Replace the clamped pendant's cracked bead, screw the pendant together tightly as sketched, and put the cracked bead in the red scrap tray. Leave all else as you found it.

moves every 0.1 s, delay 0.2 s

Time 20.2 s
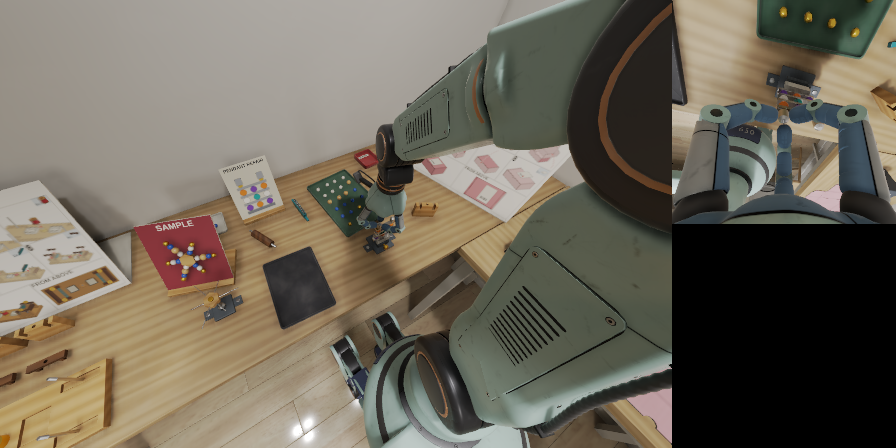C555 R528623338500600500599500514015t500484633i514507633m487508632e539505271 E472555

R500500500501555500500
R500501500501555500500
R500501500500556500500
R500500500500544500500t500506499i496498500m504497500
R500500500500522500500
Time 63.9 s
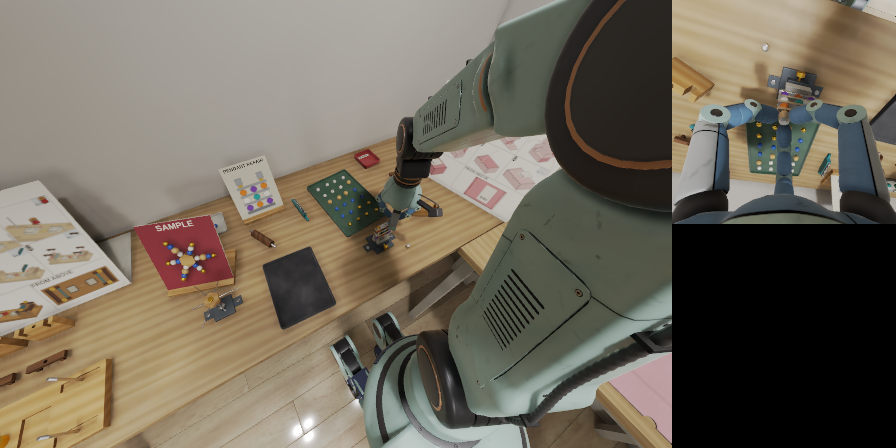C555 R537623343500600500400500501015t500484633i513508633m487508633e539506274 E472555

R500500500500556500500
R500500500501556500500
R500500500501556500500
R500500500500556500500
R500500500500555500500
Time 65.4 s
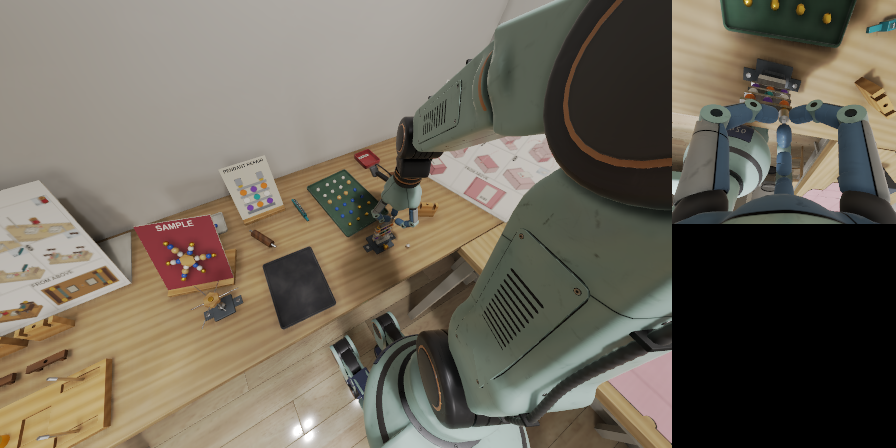C555 R537623343500600500600500500015t500484633i513508633m487508633e539506275 E472555

R500500500500556500500
R500500500500557500500
R500500500500556500500
R500500500500552500500t500506500i496498500m505497500
R500500500500534500500
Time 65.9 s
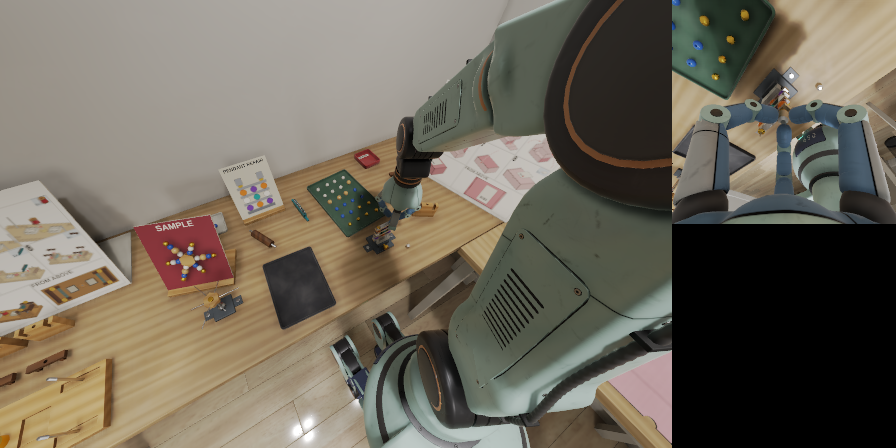C555 R537623343500600500549500413015t500484633i513508633m487508633e539506275 E472555

Ri496497500
Rt500499499i496497500m500500499
R500501500500500500500t500504496i496497496m506496495
R500501500t500509494i491495492m511493491
hold
R500500500500496500500m510494493
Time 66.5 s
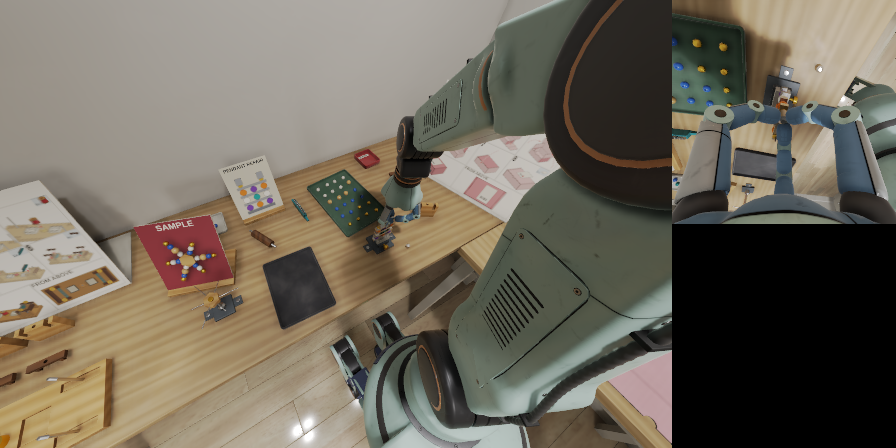C555 R537623343500600500521500402007t500488633i509505633m490506633e539506275 E472555

R500500500500477500500
R500500500500456500500
R500500499500446500500i491494493m510493492
R500500499500443500500t500509494i490494491m511492491
R500500499500443500500t500510493i488493490m512491490
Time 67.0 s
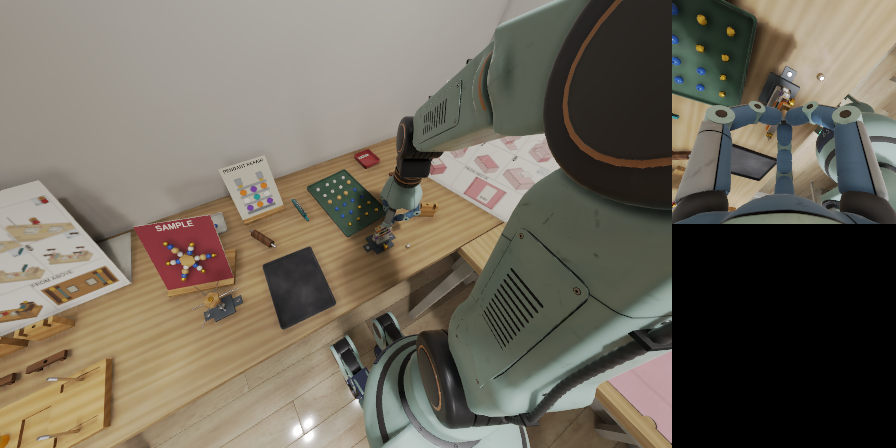C555 R537623343500600500552500414007t500488633i509506632m490506633e539506275 E472555

R500500499500445500500m513491489
R500500499499445500500
R500500499499443499500
R500500499500444500500
R501500499500444500500
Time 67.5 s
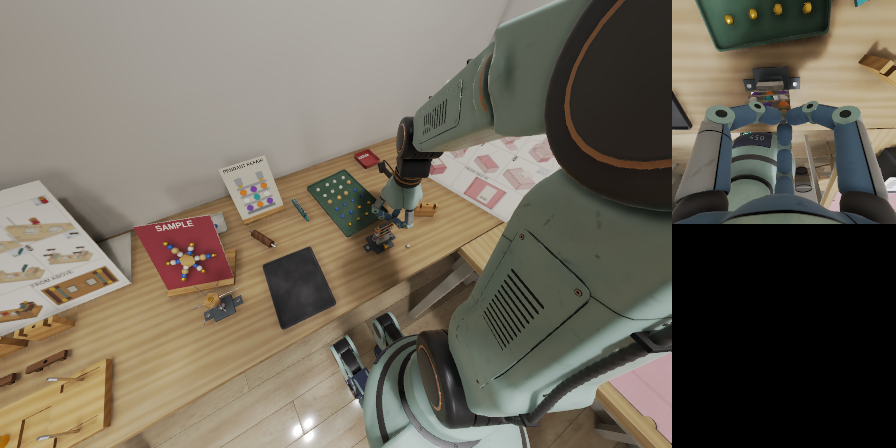C555 R537623343500600500599500513007t500488633i510506632m490506633e539506275 E472555

R501500499499445500500
R500500499499444500500
R501500499500444500500
R501500499500443500500
R501500499499444500500i487493489m512490490
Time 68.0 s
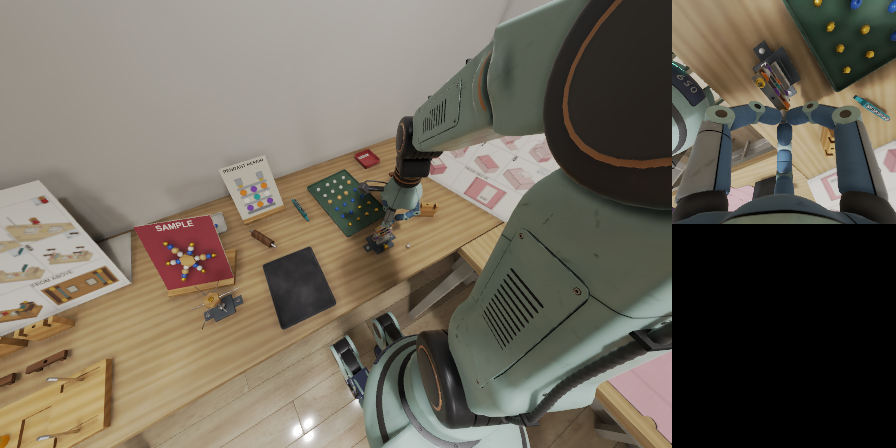C555 R537623343500600500539500592007t500488633i510506632m491506633e539506274 E472555

R501500499499445500500
R501500499500444500500
R501500499500443500500
R501500499500444500500
R501500500500443500500
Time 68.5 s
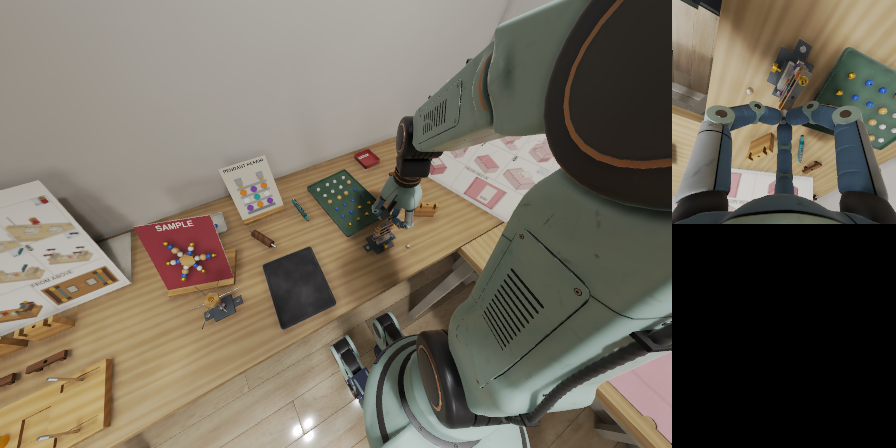C555 R537623343500600500440500580007t500488633i510506632m490506633e539506274 E472555

R501500500500444499500
R501500500499444499500
R501500500499444500500
R501501500500444500500
R501501500500444500500
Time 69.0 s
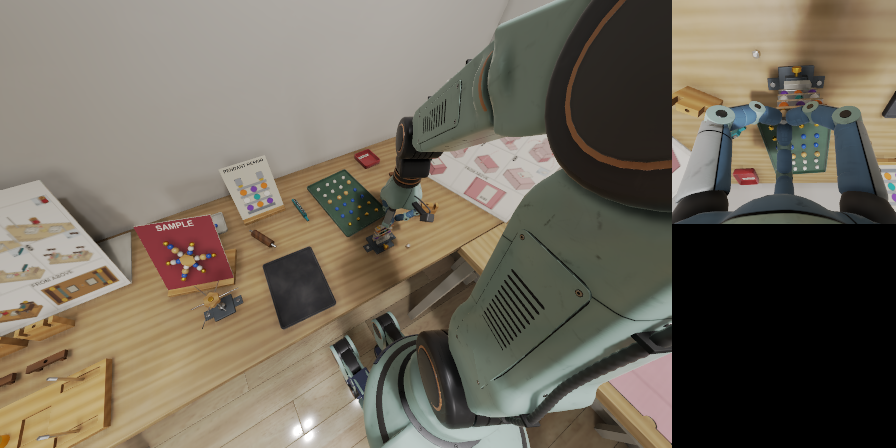C555 R537623343500600500401500487007t500488633i510506632m490506633e539506275 E472555

R501500500500443500500
R501500500499444500500
R501501500500447500500t500508495i490494492m510492493
R500501500500467500500t500503499i497498498m504497498
R500501500500492500500t500499500i501500500m499501500
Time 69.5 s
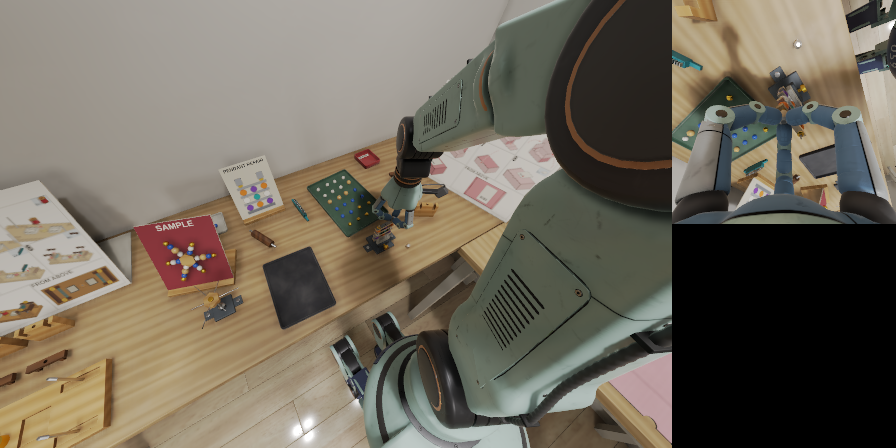C555 R537623343500600500461500408007t500488633i509506632m490506633e539506274 E472555

R500501500500521500500t500497500i503502500m497502500
R500501500500544500500t500496500i503502500
R500500500500554500500
R500500500500556500500
R500500500500557500500i501500500
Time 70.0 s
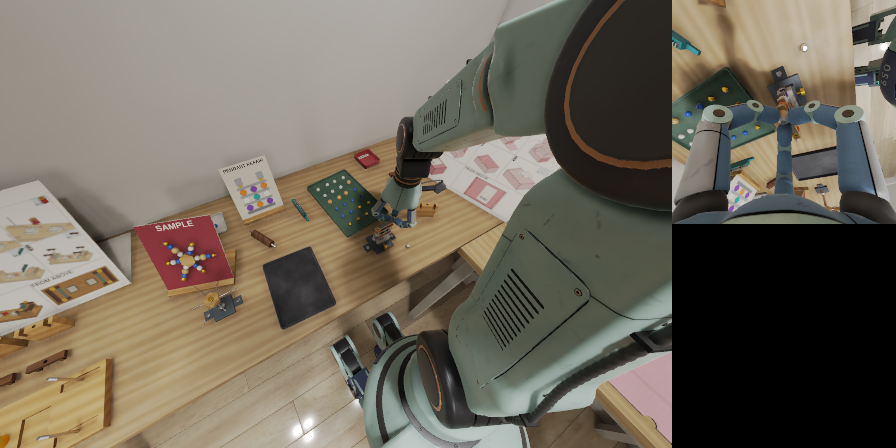C555 R537623343500600500441500420013t500485633i512507632m488508633e539506275 E472555

R500500500500556500500
R500500500501557500500
R500500500501556500500
R500500500500556500500
R500500500500556500500
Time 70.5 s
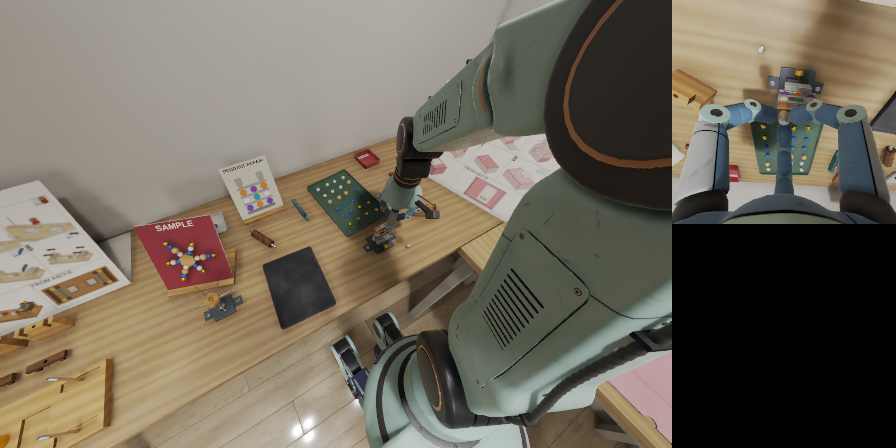C555 R537623343500600500401500512015t500484633i513508632m487508633e539506274 E472555

R500500500500555500500
R500500500500555500500
R500500500500556500500
R500500500501557500500
R500500500501556500500
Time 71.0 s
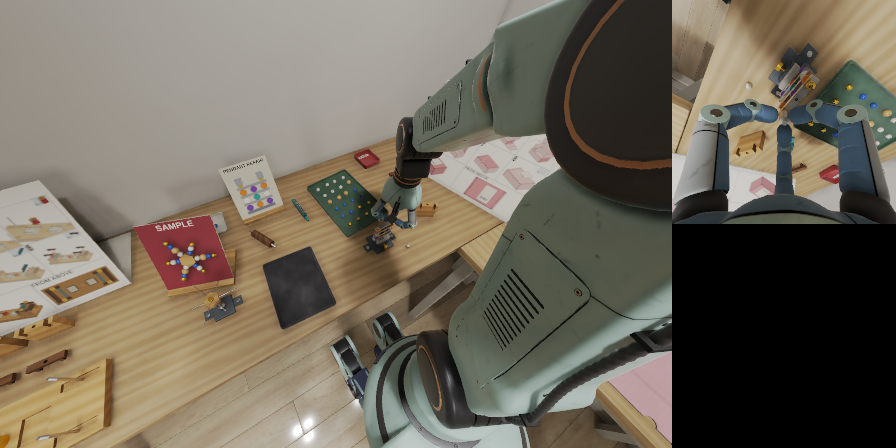C555 R537623343500600500451500587015t500484633i513508632m487508633e539506275 E472555

R500500500500556500500
R500500500500556500500
R500500500501556500500
R500500500501556500500
R500500500501555500500
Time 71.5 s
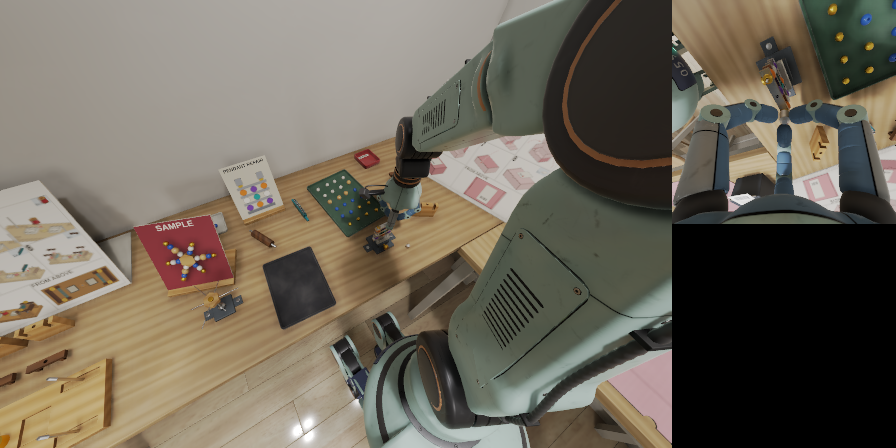C555 R537623343500600500551500586015t500484633i513508632m487508633e539506275 E472555

R500500500500557500500
R500500500500557501500
R500500500501557500500
R500500500501556500500
R500500500500556500500
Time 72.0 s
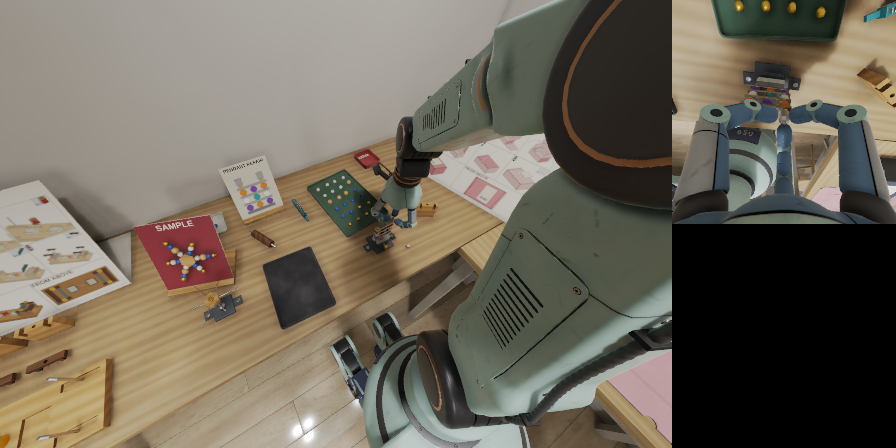C555 R537623343500600500600500499015t500484633i513508632m487508633e539506275 E472555

R500500500500556500500
R500500500500556500500
R500500500501552500500t500506499i496498500m505497499
R500500500500533500500
R500500500500512500500i496497500
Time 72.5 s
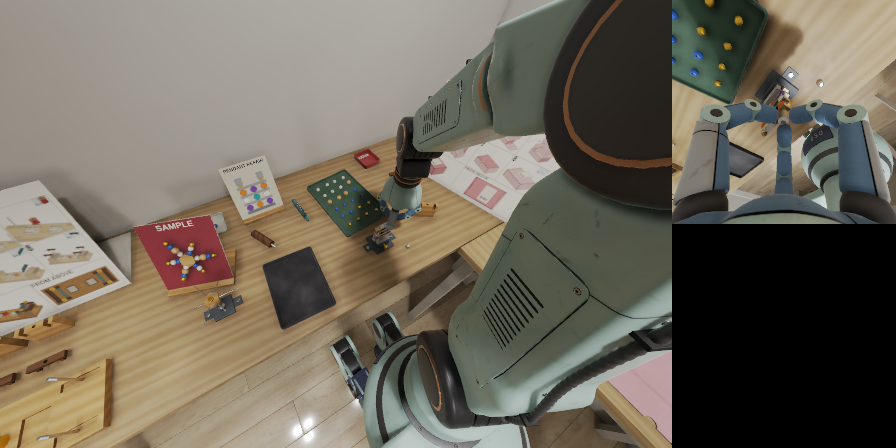C555 R537623343500600500549500413015t500484633i513508632m487508633e539506275 E472555

Rt500500499i500500499m501499499
Rt500504497i495497496m506496495
R500500500500500500500t500508494i490494492m510493491
Rt500511493i487493490m514491489
R500500500500496500500t500510494
R500500500500477500500t500506496i492495494m509494493
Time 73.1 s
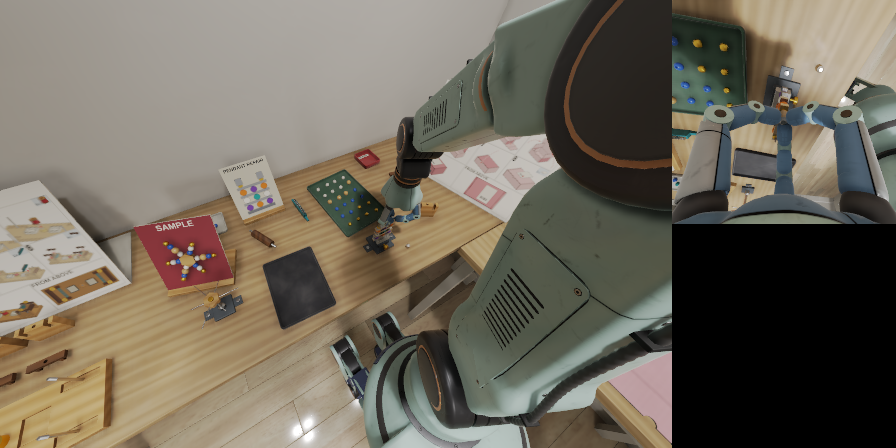C555 R537623343500600500521500402007t500488632i510506632m490506632e539506274 E472555

R500500500500456500500
R500500500500446500500t500507495i491495493m510493492
R500500500500444500500t500508495i490494492m511493491
R500500500499443499500t500509494i488493491m512492490
R500500499499444499500m513491489
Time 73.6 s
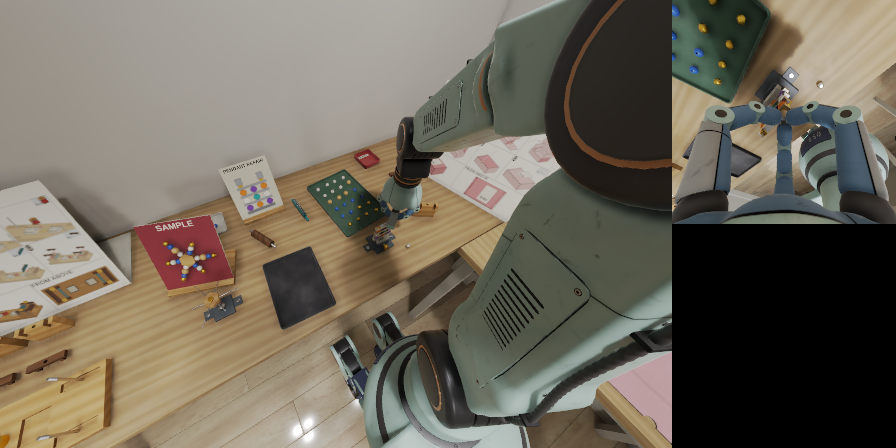C555 R537623343500600500576500435007t500488632i510506632m490506633e539506274 E472555

R500500499500444500500
R500500499500444501500
R500500499499444500500
R500500499499444500500
R500500499499444500500
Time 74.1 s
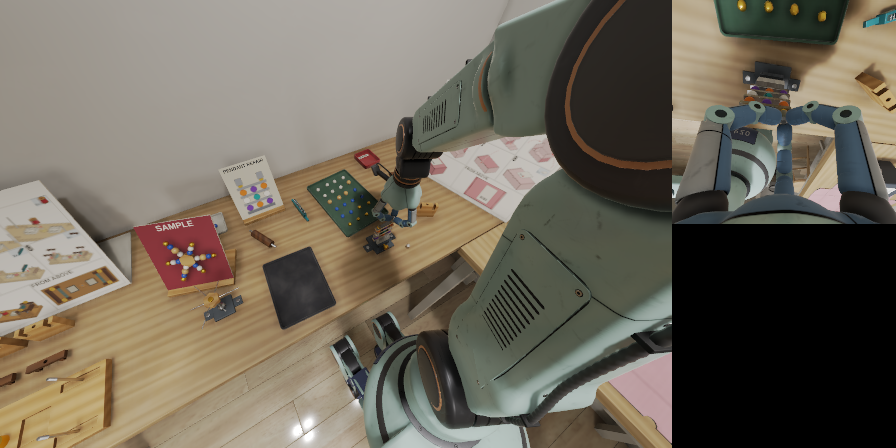C555 R537623343500600500594500533007t500488632i510506632m491506633e539506274 E472555

R500500499500444500500
R500500499500444500500
R501500499499444500500
R501500499499444500500
R501500499499443500500
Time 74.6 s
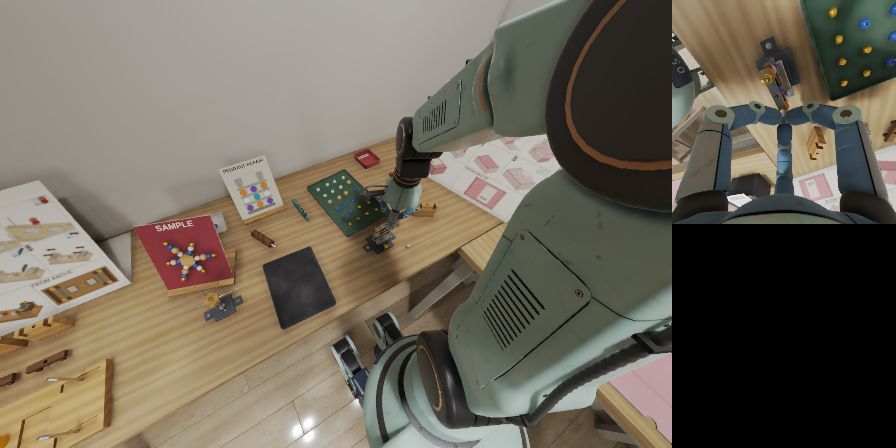C555 R537623343500600501519499598007t500488632i510506632m490506633e539506274 E472555

R501500499499443500500
R501500499500445500500
R501500499500444500500
R501500499500445500500
R501500500499444499500
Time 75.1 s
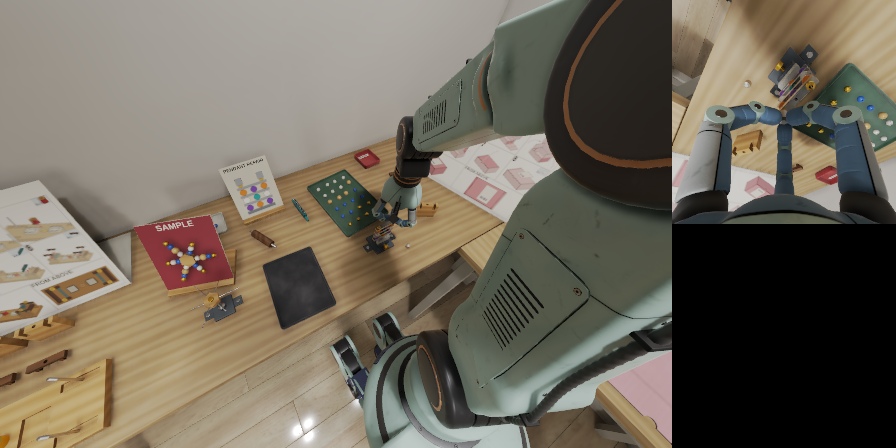C555 R537623343500600500425499566007t500489632i510506632m490506633e539506274 E472555

R501500500500444499500
R501500500500443500500
R501500500500444500500
R501500500499444500500
R501500500499444500500
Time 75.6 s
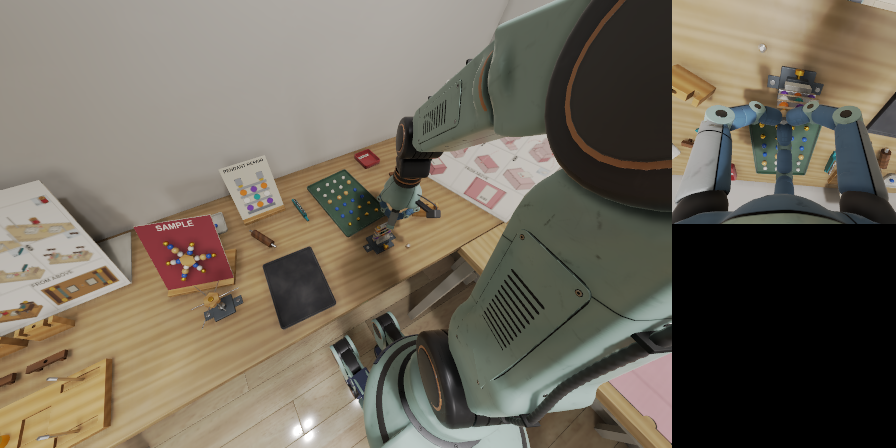C555 R537623343500600500403500477007t500489632i510506632m490506633e539506274 E472555

R501501500500444500500
R501501500500448500500t500507496i491495493m510493492
R501500500500467500500t500502499i497498498m504497498
Rt500499500i501500500m499501500
R500501500t500497500i503502500m497502500
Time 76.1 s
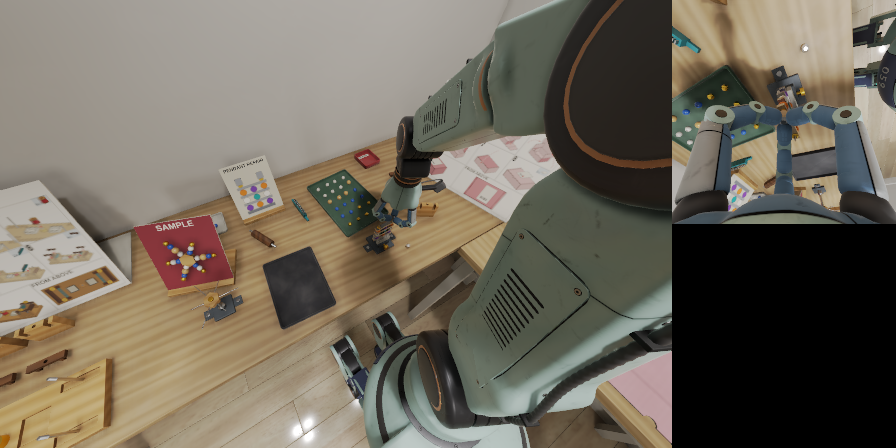C555 R537623343500600500475500403007t500488632i509506632m490506633e539506275 E472555

Rt500496500i504502500m497502500
R500500500500500500500
Rm498501500
hold
R500500500500504500500i501500500
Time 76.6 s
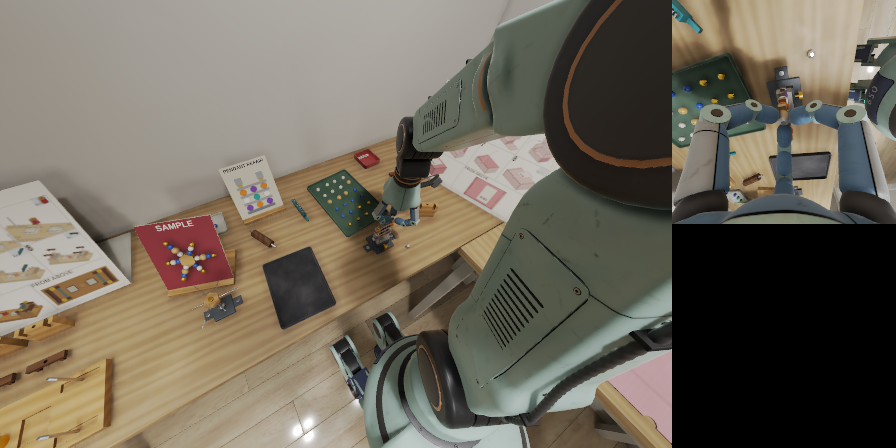C555 R537623343500600500479500402015t500484633i513508632m487508633e539506275 E472555

R500500500500523500500
R500500500500543500500
R500500500501552500500
R500500500501554500500
R500500500500554500500
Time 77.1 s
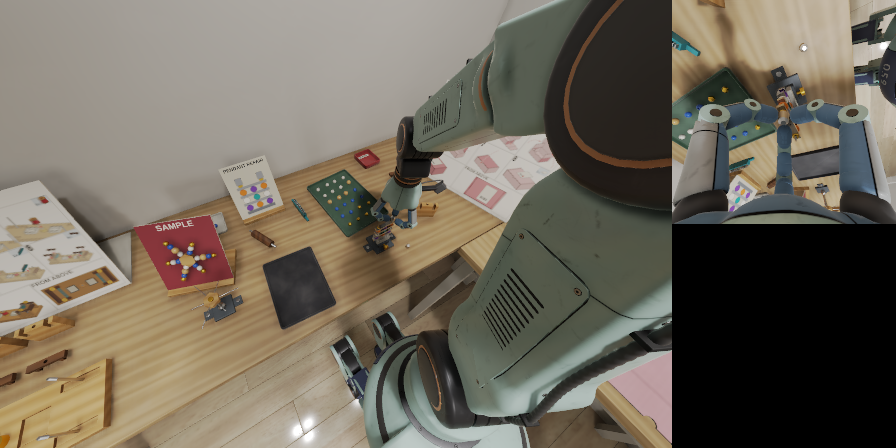C555 R537623343500600500440500420016t500484633i514508632m486509633e539506274 E472555

R500500500500554500500
R500500500500555500500
R500500500500555500500
R500500500500555500500
R500500500500554500500
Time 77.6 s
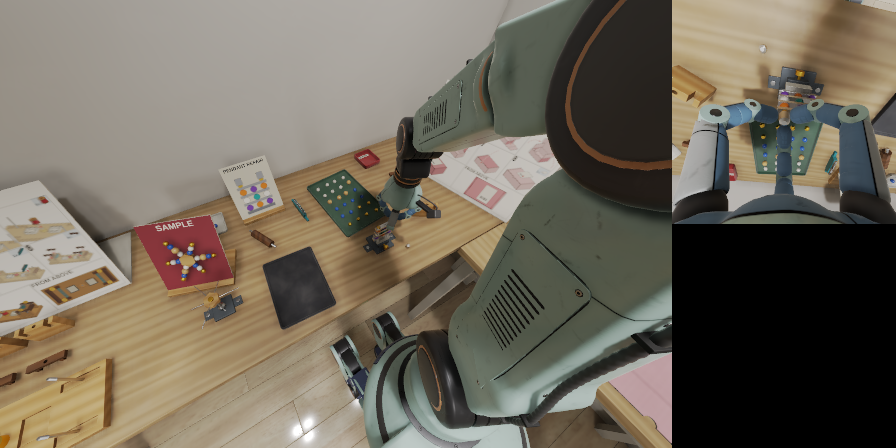C555 R537623343500600500400500508017t500484633i514508632m486509633e539506274 E472555

R500500500500554500500
R500500500501555500500
R500500500501555500500
R500500500500555500500
R500500500500555500500
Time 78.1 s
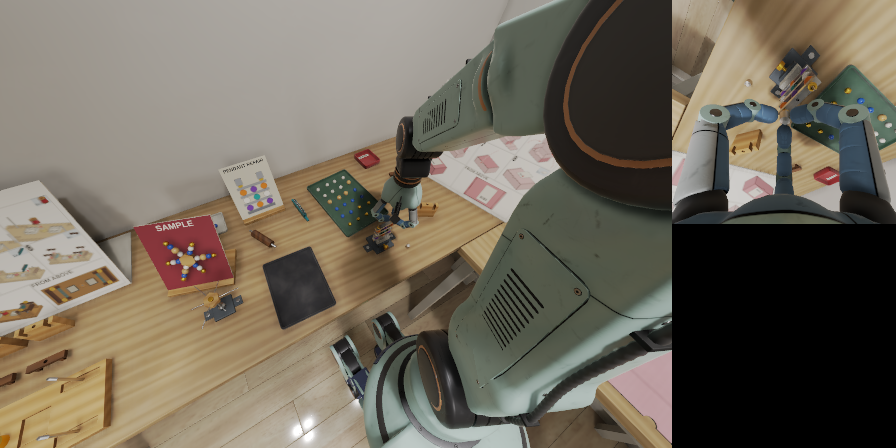C555 R538623343500600500454500589017t500484633i514508632m486509633e539506274 E472555

R500500500501554500500
R500500500501555500500
R500500500500555500500
R500501500500554500500
R500502500501554500500
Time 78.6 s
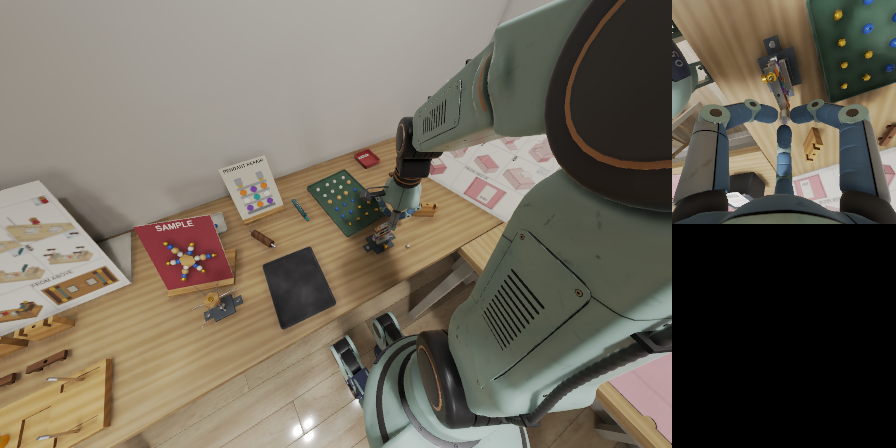C555 R538623343500600500552500585017t500484633i514508632m486509633e539506275 E472555

R500502500501554500500
R500502500501551500500t500505500i496498500m505497499
R500502500500532500500
R500501500500511500500t500505500i496498500
R500500500t500499499i500499500m504497500
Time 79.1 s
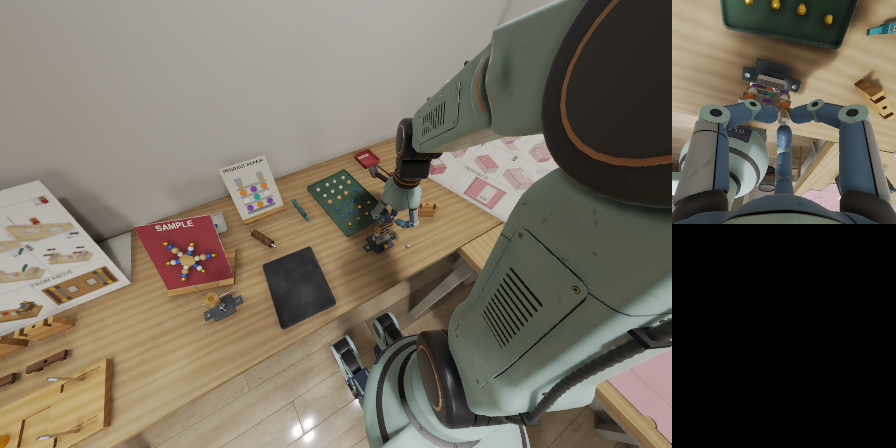C555 R538624343500600500599500513015t500485633i513508632m486508633e539506275 E472555

Rt500504497i496497497m504497497
Rt500507495i491494493m509495493
Rt500510494i488493491m510494491
Rt500507496i491495494m508496494
hold
Ri491495494m508495494
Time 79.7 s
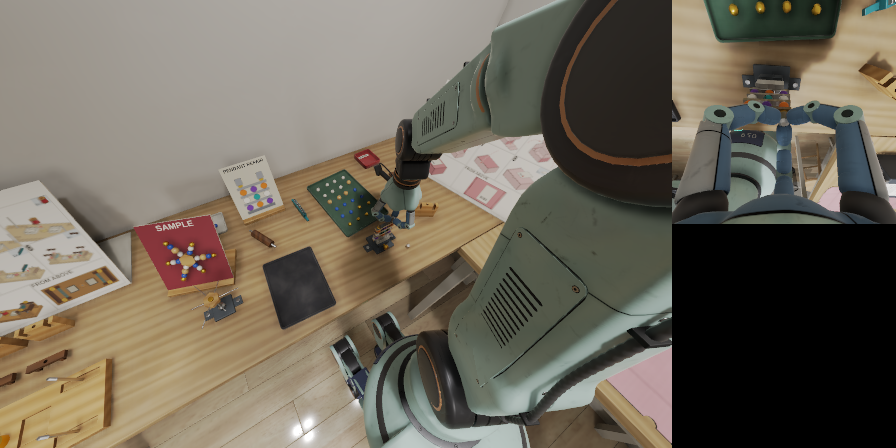C555 R537624343500600500600500503008t500488632i510506632m491506632e539506275 E472555

Rt500507495i491494493
R500500500500497500500
R500500500500478500500t500508495m509495493
R500500500500458500500i490494493
R500500500499448500500i490493492m510494492
R500500500499446500500t500509494i488492491m511494491
R500500500499446500500
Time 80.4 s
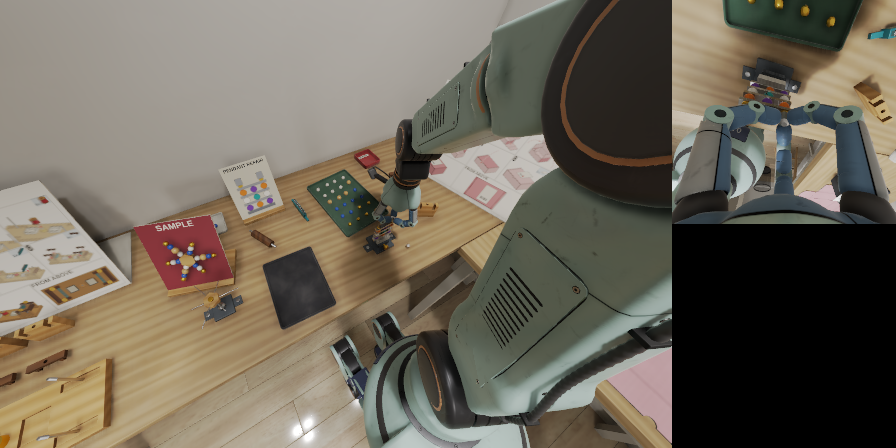C555 R537624343500600500590500543007t500488632i510507632m491506632e539506275 E472555

R500500500500447500500
R500500500500447500500
R500500499499446500500
R500500499499446500500
R500500499500445500500
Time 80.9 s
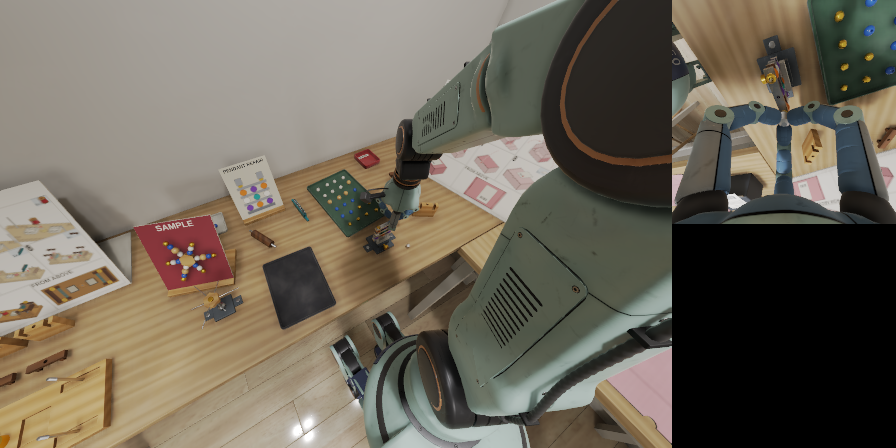C555 R537624343500600500513500599007t500488632i510507632m491506632e539506275 E472555

R500500499500446500500
R500500499499446500500
R500500499499447500500
R500500499500447500500
R500500499500446500500
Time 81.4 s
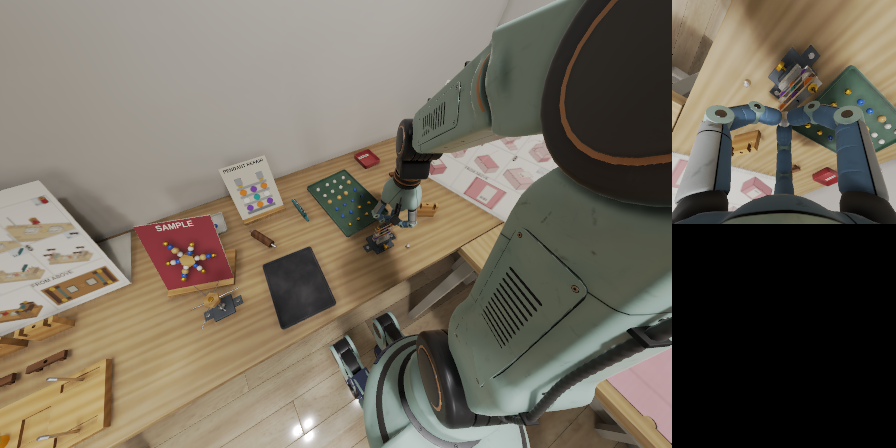C555 R537624343500600500423500563007t500488632i510507632m490506632e539506275 E472555

R500500499500446499500
R500500499500446499500
R501500499500450500500
R501500499499469500500
R501500499500488500500
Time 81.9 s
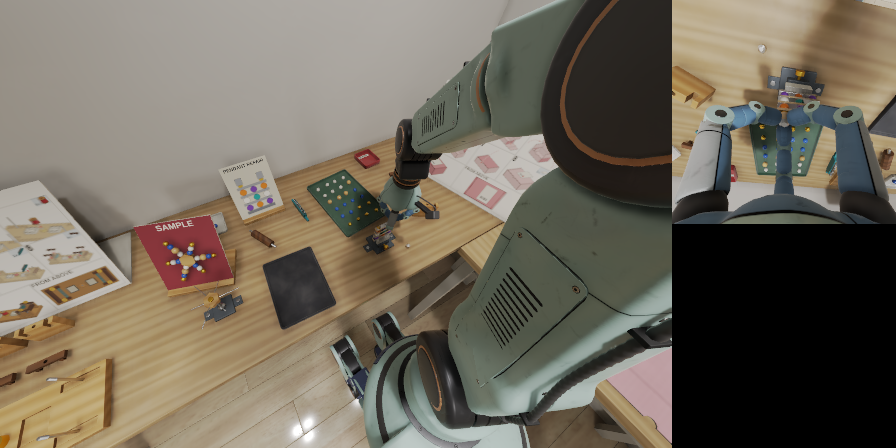C555 R537624343500600500405500470007t500488632i510507632m490506632e539506275 E472555

hold
hold
R500497500
R500494500
R501492499
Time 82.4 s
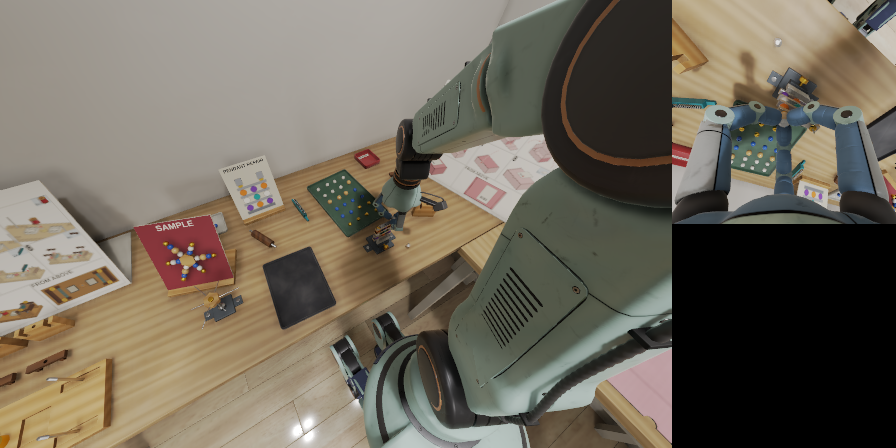C555 R537624343500600500412500452007t500488632i510507632m490506632e539506275 E472555

R502491500
R506489504i489491490m513494490
R512490508
R520494513
R526501516499501500500
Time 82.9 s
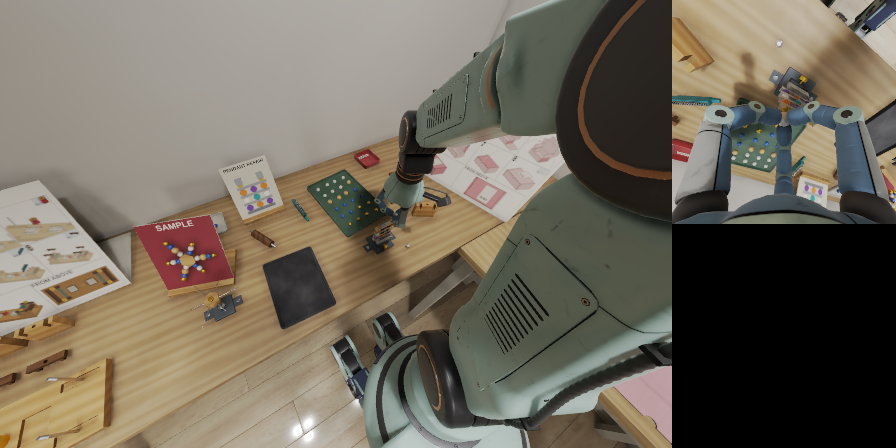C555 R539619344500600500412500452007t500488632i510506632m490506632e539506273 E472555

R526514515
R522527513
R512535507
R504540503
R500539500
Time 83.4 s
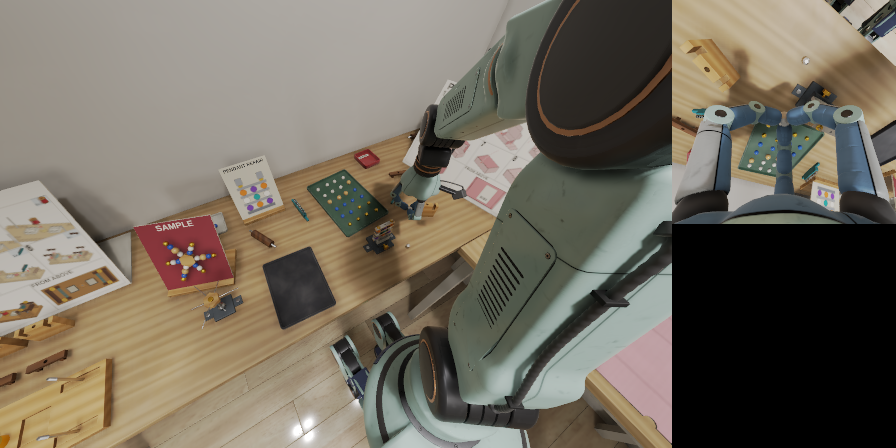C555 R551626351499600499412499453007t500488632i511506632m491506632e541509286 E472555

R499536499
R500528500
R500522500
R500516499
R500513499
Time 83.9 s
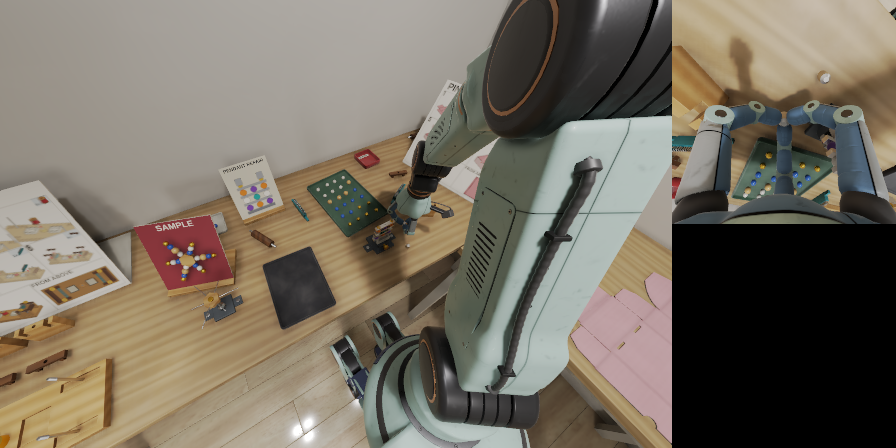C555 R552644351500600499412500453007t500488632i511506632m491506632e542515298 E472555

R500510500
R500508500
R500504501
hold
R500501500
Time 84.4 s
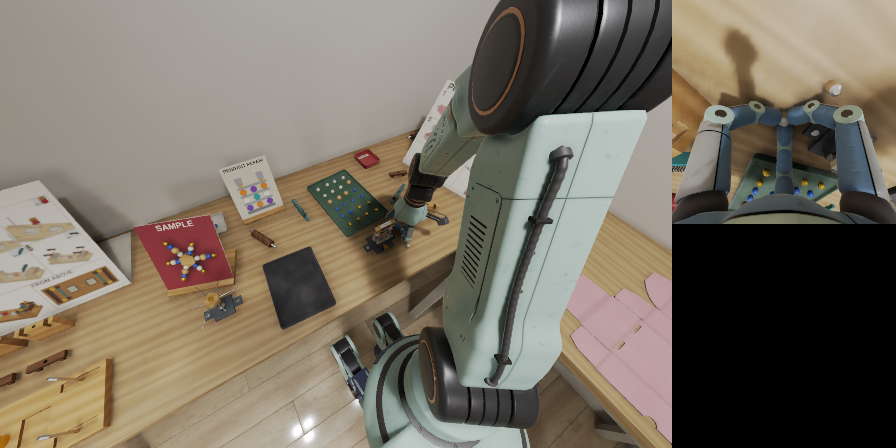C555 R552650351500600500412500453007t500488632i511506632m491506631e542517302 E472555

Rt500508495m511493491
hold
hold
Rt500504497i493496495m506497496
Rt500500499i499500500m501500500
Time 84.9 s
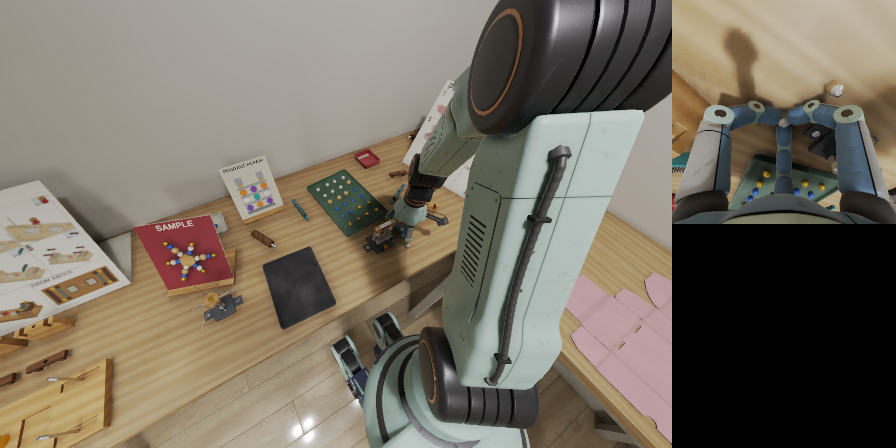C555 R552650351500600500412500453007t500488632i511506632m491505631e542517302 E472555

Rt500498500i502501500m498502500
Rt500496500i504502500m496503500
Rt500496500
hold
Rm498501500
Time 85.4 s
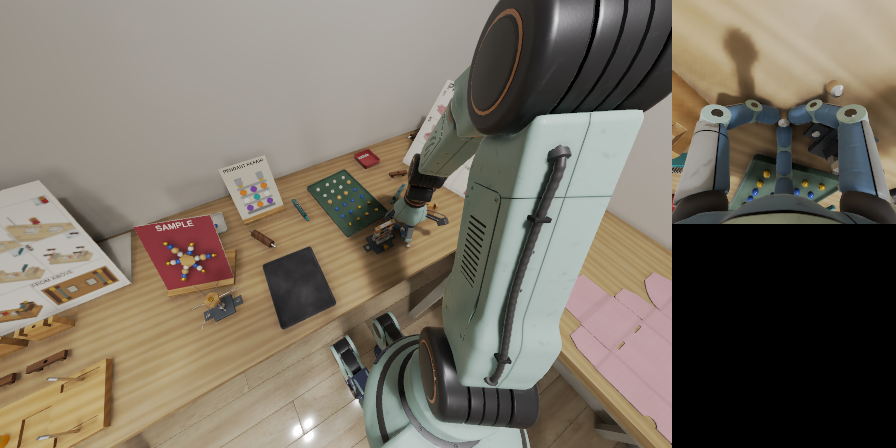C555 R552651351500600500412500453015t500484632i514508632m488508631e542517302 E472555

hold
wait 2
R500496500
R500492500
R500489500
R500487500m499500501
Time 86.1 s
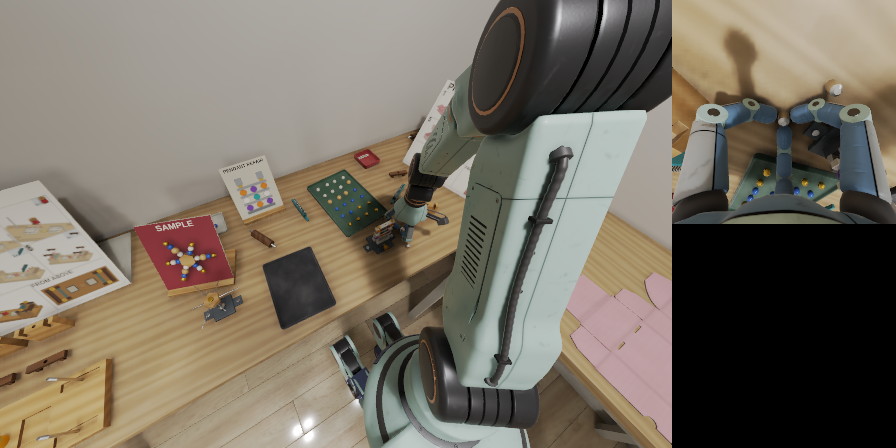C555 R552649351500600500412500453018t500482632i515508632m486509631e542516301 E472555

R500483500
R500477501i501501501
R500469500
R500463499
R497460498
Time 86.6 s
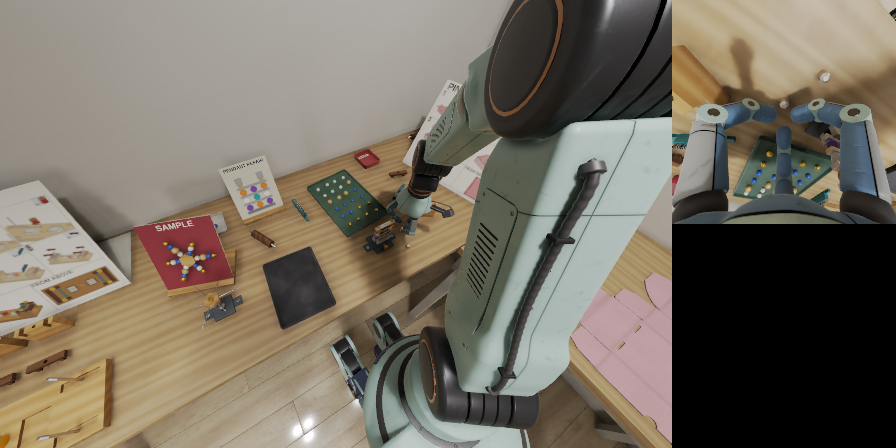C555 R552638351500600500412500453019t500482632i515509632m485509632e541512292 E472555

R493461496500502500500
R482470490500515500500
R472481484500530500500
R466491481500539500500
R465497481500542500500
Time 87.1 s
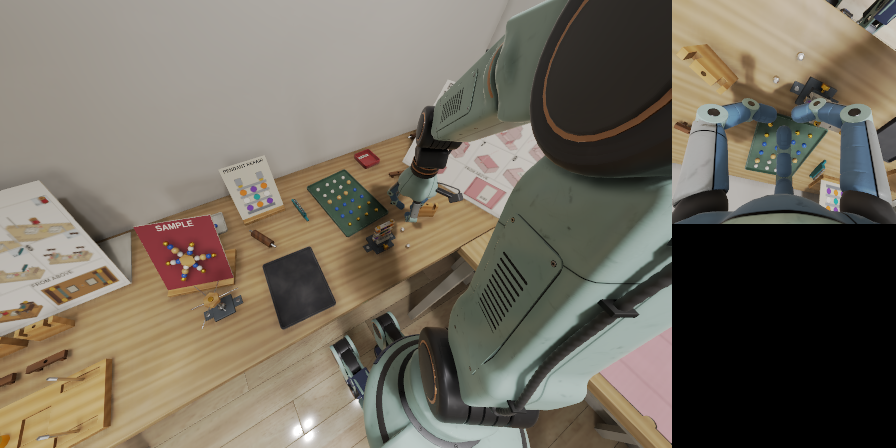C555 R544620347500600501404500474019t500482632i516509633m485509632e539506276 E472555

R469500483500543501500
R475501486500541501500
R482506489500533501500
R488511493500521501500
R494512497499511501500
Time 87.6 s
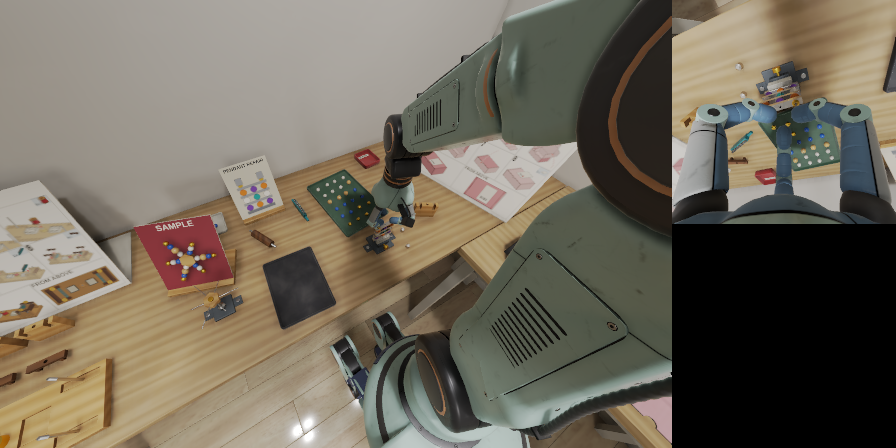C555 R529620339501600501410500544019t500482632i516509633m485509632e539505269 E472555

R498511499
R500509500
R500506500t500505500i496497500m504498500
R500503500
Rt500505500i495497500m504498500
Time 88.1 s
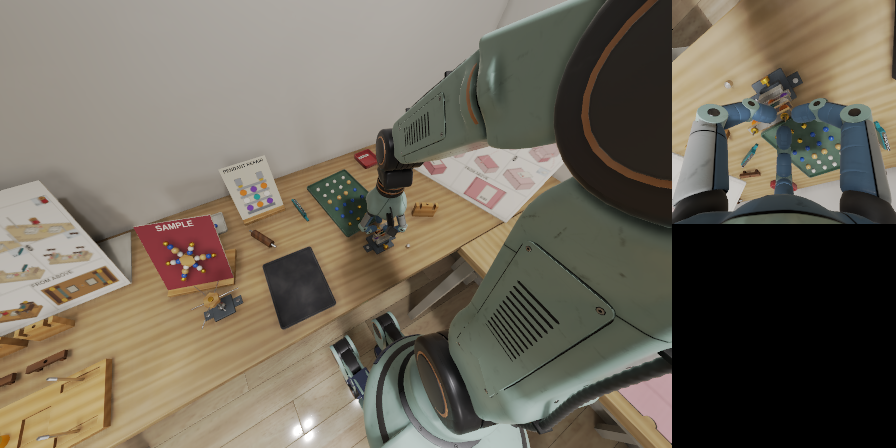C555 R528625338500600500415500553018t500483632i515509633m486508632e539506273 E472555

Rt500504500i495498499m504498500
Rt500504500i495498499m504498500
Rt500504500i495498500m504497500
Rt500504500i496498500m504497500
Rt500500499i499499500m501499500
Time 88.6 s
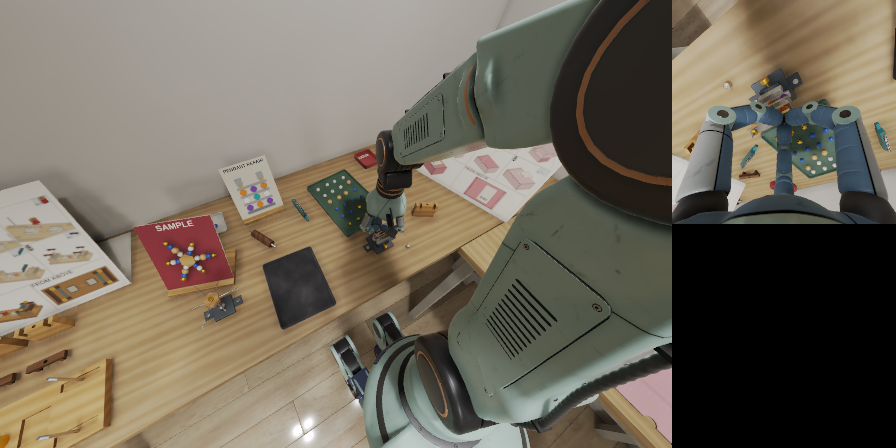C555 R528626338500600500415500553004t500490632i509505632m491506632e539506273 E472555

Rt500502497i496498496m504498496
Rt500505495i493496493m507496493
Rt500507495i491495492m509495492
hold
hold
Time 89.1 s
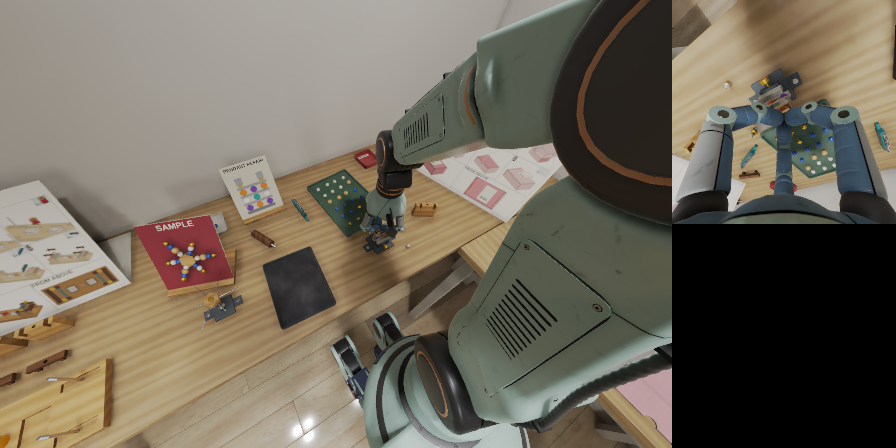C555 R528626338500600500415500552004t500490632i509505632m492505632e539506273 E472555

R500495500t500506496
R500491500
R500488500
R499487500
R494487496
